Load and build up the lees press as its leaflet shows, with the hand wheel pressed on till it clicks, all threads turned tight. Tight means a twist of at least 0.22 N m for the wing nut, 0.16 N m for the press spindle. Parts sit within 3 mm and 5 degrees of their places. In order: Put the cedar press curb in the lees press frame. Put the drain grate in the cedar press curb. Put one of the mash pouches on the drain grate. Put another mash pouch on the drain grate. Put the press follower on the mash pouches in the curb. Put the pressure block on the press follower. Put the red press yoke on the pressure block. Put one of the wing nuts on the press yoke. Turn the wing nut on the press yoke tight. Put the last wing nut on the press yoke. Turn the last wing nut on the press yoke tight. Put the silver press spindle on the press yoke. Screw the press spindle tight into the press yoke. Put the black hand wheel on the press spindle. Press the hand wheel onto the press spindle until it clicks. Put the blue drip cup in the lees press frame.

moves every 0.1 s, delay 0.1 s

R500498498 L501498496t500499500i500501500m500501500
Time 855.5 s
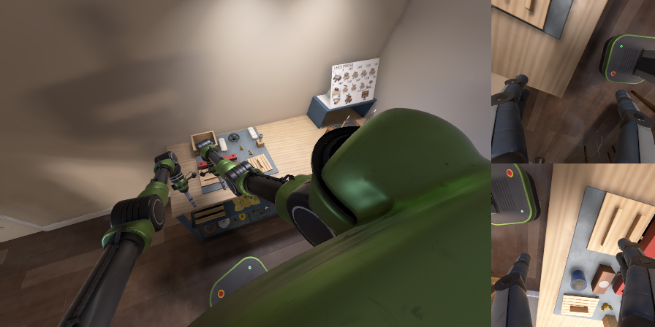C555 R457720373500600500439500579126t500425646i512574647m488574647e496633322 L421709343500600500561500421126t500575645i512426647m488426647e430614281 E463554

R493502500504500504500 L502497501504504499500t500491500i500509500m500509500
R481506503510500510500 L503496510509511497500t500488500i500512500m500512500
R480514490511501515500 L506494517515519496500t500489500i500511500m500511500
R490519465508501518500 L508490523520525495500t500489500i500511500m500511500
R506523442504500518500 L511488524522529495500t500489500i500511500m500511500
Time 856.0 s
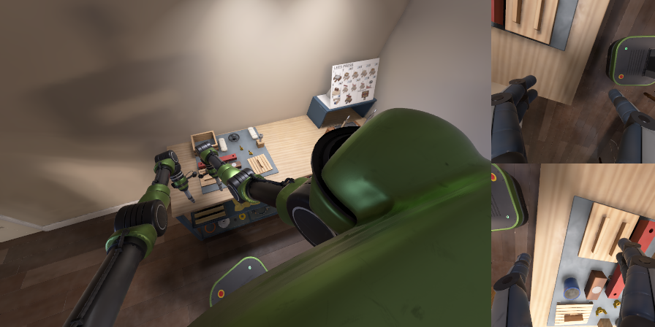C555 R451723372488599509440485579126t500425646i512574647m488574647e498638318 L423708348504599512549508413107t500563646i512439647m488439647e431618279 E463554

R523522428500499517500 L513484525524534495500t500489500i500511500m500511500
R535519422498498515500 L515482523525537496500t500489500i500511500m500511500
R542514420497498513500 L516480519524539497500t500489500i500511500m500511500
R547508420498499510500 L516479514523540499500t500489500i500511500m500511500
R551502423499499506500 L515478509522541501500t500489500i500511500m500511500
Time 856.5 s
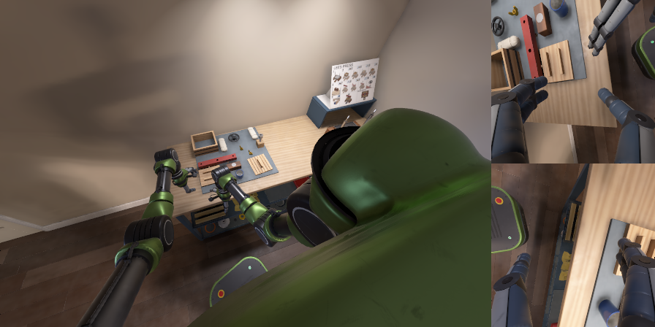C555 R462732341465593509444472578126t500425646i512574647m488574647e523658287 L428701360525589539500540408073t500545646i512456647m488456647e433628272 E463554

R556498426 L514478502521542503500t500489500i500512500m500512500
R561495430501500498500 L512478497519542504500t500497500i500502500m500502500
R564492433502501494500 L510478492518543506500t500487497i500510498m500510498
R566487437503501492500 L508479488516543508500t500498499i500502499m500502499
R567482440504501491500 L506480484515543510500t500487497i500510498m500510498
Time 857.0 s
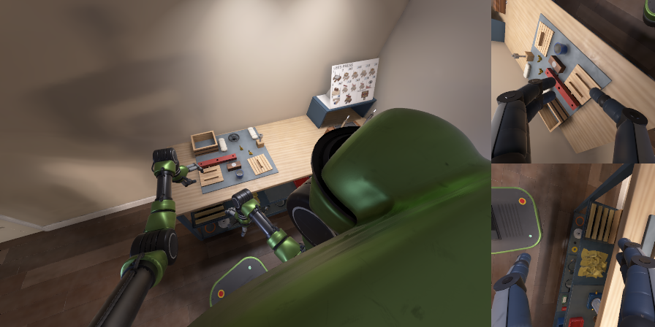C555 R489730310466593510444471578126t500425646i512574647m488574647e549658255 L435691361547579540446562443045t500531645i512468646m488468646e436636265 E463554

R567475442504501490500 L503481480513543512500t500501501i500500501m500500501
R564469445504501490500 L499481477512542514500t500502501i500500501m500500501
R560464450504501490500 L495481474511542516500
R552464458504501491500 L492481472509542518500
R540469469504501493500 L488481471507541520500
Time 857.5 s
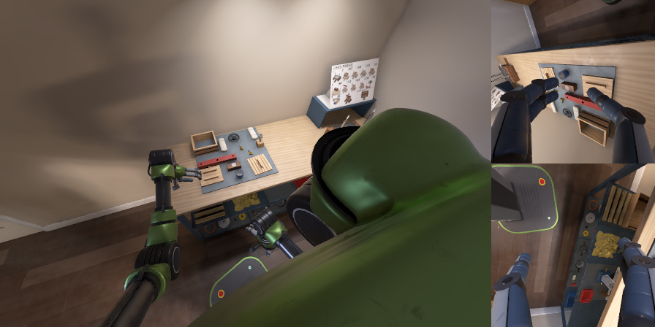C555 R518718287479596517441474577126t500425646i512574647m488574647e572643229 L435682352551583521415552502043t500531645i512470647m488470647e438643257 E463554

R526477480 L484481471506540522500
R513488490501500498500 L479479470505539524500
R505495496 L476478469504538526500
R501499499500500499500 L474476470502535527500
L475477473501530525500
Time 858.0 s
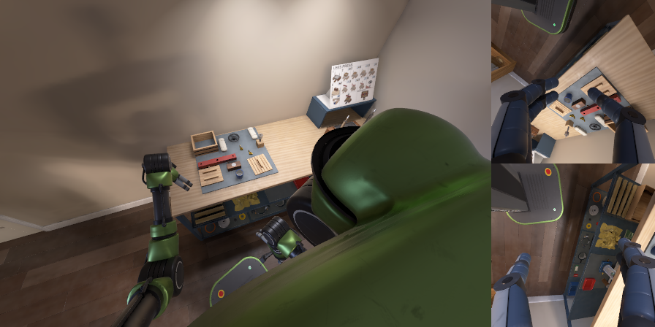C555 R527710280484597519440475576126t500425646i512574647m488574647e582632221 L426674339525597504421518558043t500531645i512470647m488470647e440649249 E463554

L479479478500523521500
L485485484499516515500
L492491491499509509500
hold
hold
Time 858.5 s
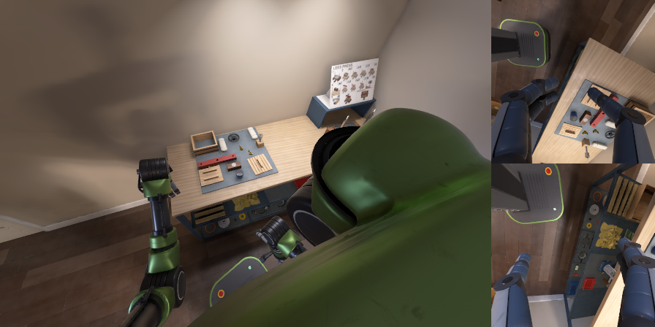C555 R527710280485597519440475576126t500425646i512574647m488574647e582632222 L418667331500600500438500579043t500531645i512470647m488470647e441652243 E463554

hold
hold
hold
R500499498 L500499498
R500499497 L501499497
hold
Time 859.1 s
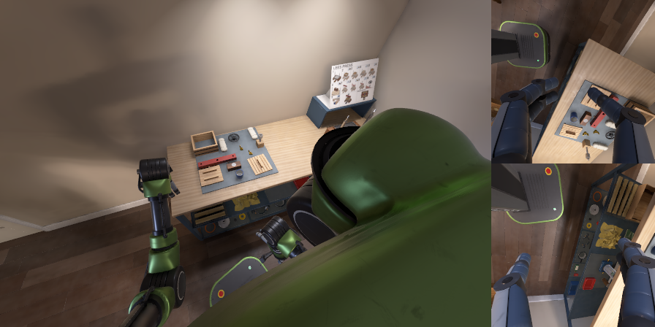C555 R527710280485597519440475576126t500425646i512574647m488574647e582632222 L418666331500600500438500579043t500531645i512470647m488470647e442652243 E463554

hold
hold
hold
B504499497
B513498490
B523496482
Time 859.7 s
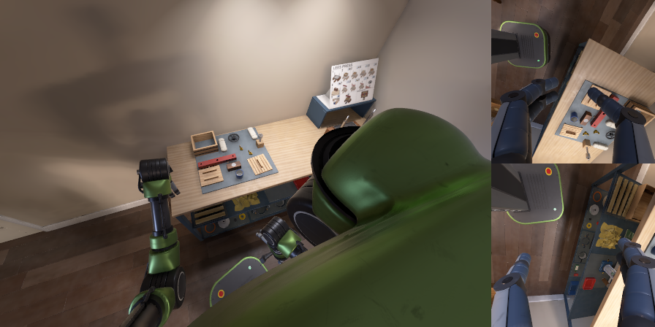C555 R527710280484597519440475576126t500425646i512574647m488574647e583632223 L418666331500600500438500579043t500531645i512470647m488470647e442652243 E463554

B533493475
B542491468
B548490463
L499501503 B553489459
B555488457
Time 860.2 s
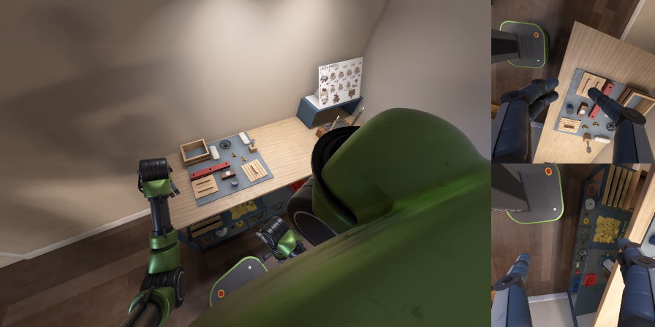C555 R527710280485597519440475576126t500425646i512574647m488574647e583632223 L418666331500600500438500579043t500531645i512470647m488470647e442652243 E463554

R501500499 B556488457
B554489458
B551489460
B545490465
B538492471
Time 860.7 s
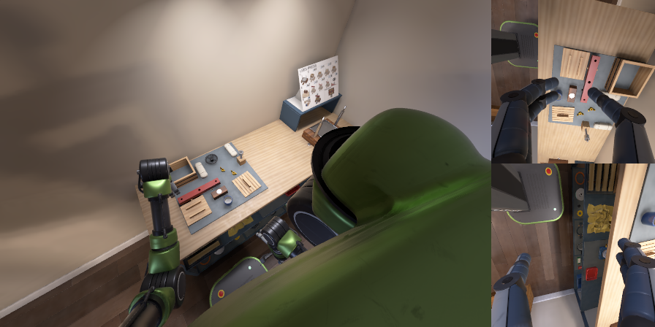C555 R527710280485597519440475576126t500425646i512574647m488574647e584632222 L418667331500600500438500579043t500531645i512470647m488470647e442652242 E463554

B530495477
B520497484
B510498492
hold
hold
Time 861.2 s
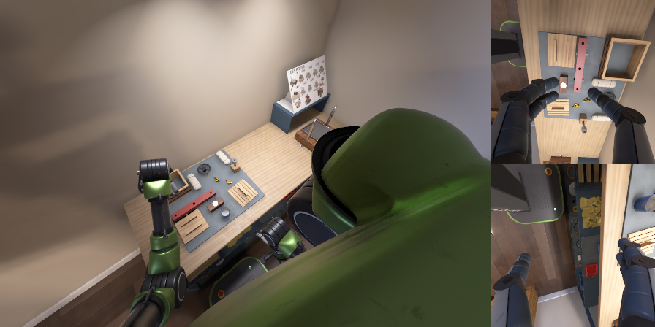C555 R528710279485597519440476576126t500425646i512574647m488574647e585631220 L419667330500600499438500579043t500531645i512470647m488470647e443652240 E463554

hold
hold
hold
R499501501 L499501501
R500505499e500505500 L500505499e500505500
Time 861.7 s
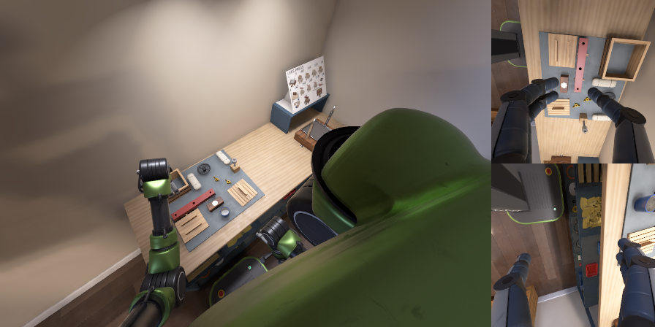C555 R527710280484597519440475576126t500425646i512574647m488574647e583632223 L418666331500600500438500579043t500531645i512470647m488470647e442652243 E463554

R501511498e500512500 L501511498e500512500
R501520498e500520500 L501519497e500520500
R500527498e500524500 L500526498e500525498
R500530499e500526501 L500530499e500526498
R500528499e500526501 L500528499e500526499
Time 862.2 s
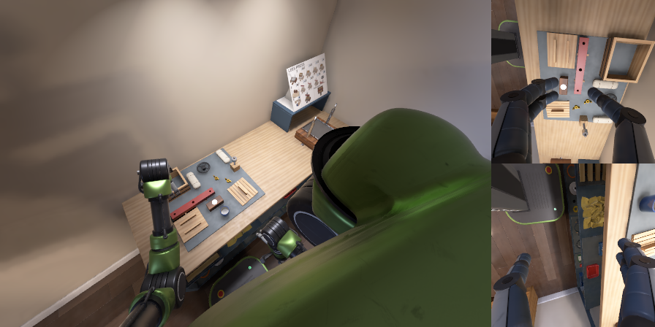C555 R527711280485597519440475576126t500425646i512574647m488574647e583632223 L418667331500600500438500579043t500531645i512470647m488470647e442652242 E463554

R500526499e500526500 L500527499e500526499
R500525499e500526500 L500525499e500526500
R500525499e500526500 L500525499e500526500
R500525499e500526500 L500525499e500525500
R500525499e500525500 L500525499e500525500
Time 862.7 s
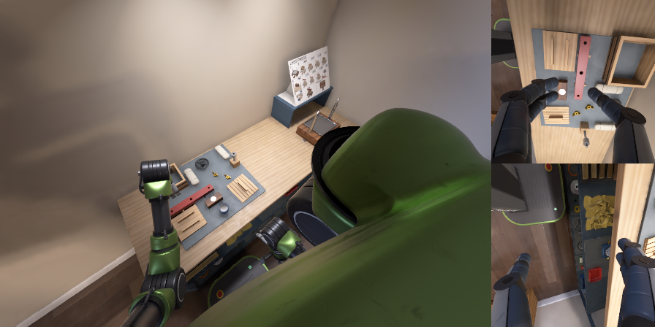C555 R527712280485597519440475576126t500425646i512574647m488574647e583632223 L418668331500600500438500579043t500531645i512470647m488470647e442652242 E463554

R500524499e500525500 L500524499e500525500
R500522499e500525499 L500522499e500525501
R500516499e501522499 L500516499e500522503
hold
R500503499 L500502499
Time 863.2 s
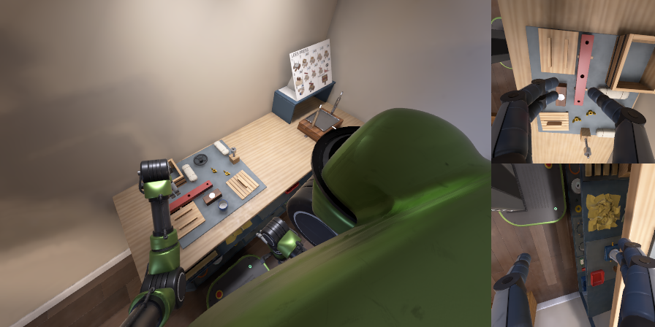C555 R527711280484597519440475576126t500425646i512574647m488574647e583632222 L418667331500600500438500579043t500531645i512470647m488470647e442652242 E463554

hold
hold
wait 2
E509502
E533507
E564514
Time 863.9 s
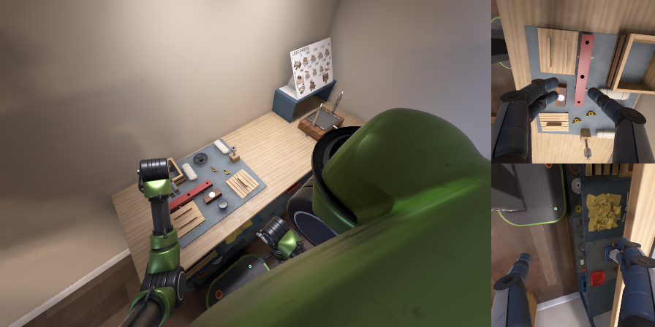C555 R527710280485597519441475577126t500425646i512574647m488574647e583632222 L419667332500600500439500579043t500531645i512470647m488470647e442652243 E463554

E589519
E595520
E579517
E549510
hold
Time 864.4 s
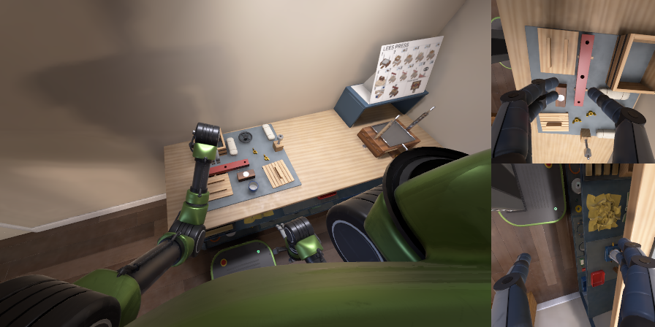C560 R546708265494597524477475594126t500425646i512574647m488574647e574630190 L467665356500600500476500597043t500531645i512470647m488470647e453650266 E487559

hold
hold
hold
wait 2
L498488504
L496481512
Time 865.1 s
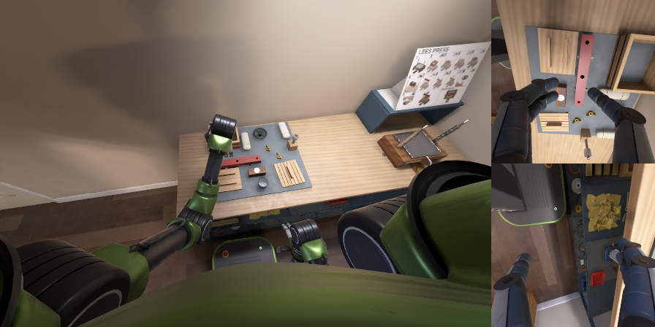C561 R548708262496597524485475596126t500425646i512574647m488574647e570629184 L478664359500600500484500599043t500531645i512470647m488470647e456650270 E491560

L491494530
L486518545
L483536555
L483544557
L484545555
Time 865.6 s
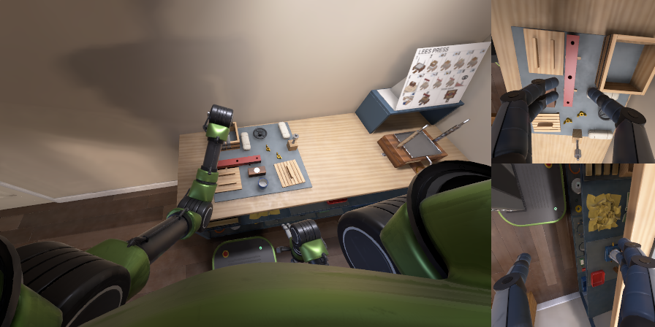C561 R548708262496597524485475596126t500425646i512574647m488574647e570629184 L473666373500600499484501599043t500531645i512470647m488470647e456645280 E491560

L485543550
L487534540
L491525528
L494514516
hold
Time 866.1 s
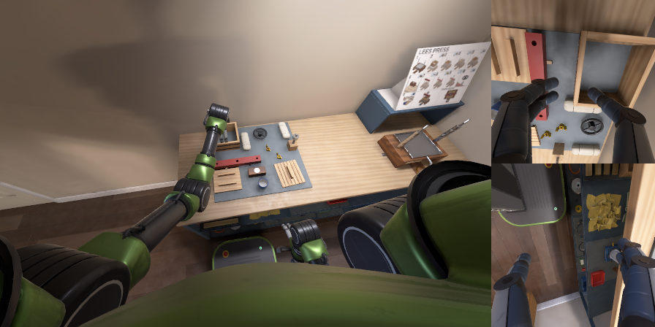C561 R548708262496597524485475596126t500425646i512574647m488574647e571629184 L467684394500600499484501599043t500531645i512470647m488470647e454636292 E491560

hold
hold
hold
L501515499501499500500
L501531499
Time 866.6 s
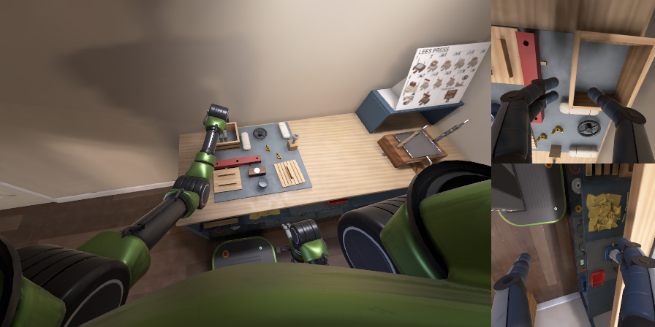C561 R548708262496597524485475596126t500425646i512574647m488574647e571629184 L467685396500600500484500599043t500531645i512470647m488470647e454635294 E491560

L501542499
L500542499
L500538499
L500531499
L500519499
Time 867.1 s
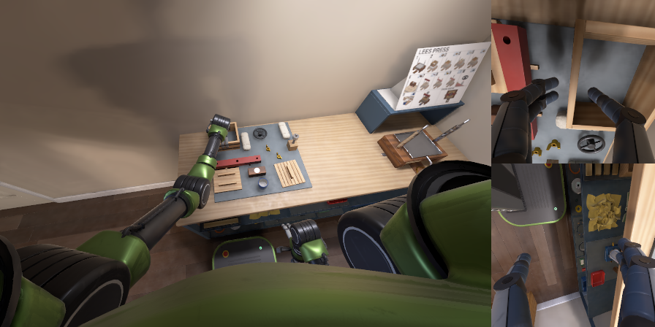C561 R548708262496597524485475596126t500425646i512574647m488574647e571629184 L467701396500600500483500599043t500531645i512470647m488470647e455634294 E491560

hold
L500502499
hold
hold
L499499499t500496500i500504500m500504500
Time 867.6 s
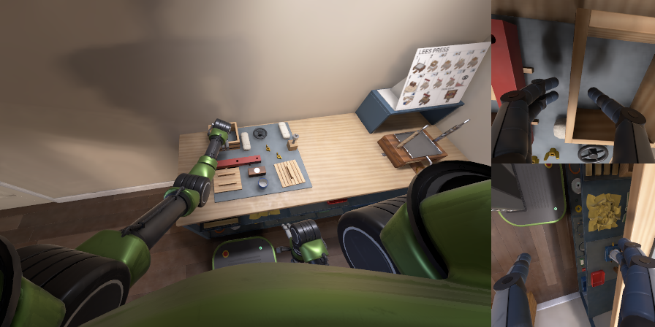C561 R548708262496597524485475596126t500425646i512574647m488574647e571629184 L467707396500600500483500599043t500531645i512470647m488470647e455634295 E491560

Lt500495500i500505500m500505500
Li500505500m500505500
Lt500496500i500505500m500505500
Lt500496500i500505500m500505500
Lt500496500i500505500m500505500
